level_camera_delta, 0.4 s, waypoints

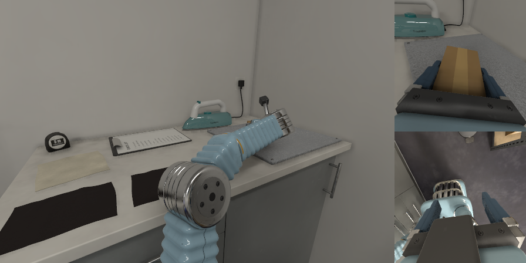R 494 271 -52, 0 100 0, 48 0 -87, 94. L 248 212 691, 12 34 93, 99 0 -13, 82. Camera 1184, 0 31 95, 100 0 0

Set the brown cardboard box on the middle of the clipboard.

R500500500500500500500 L352480526500481500484
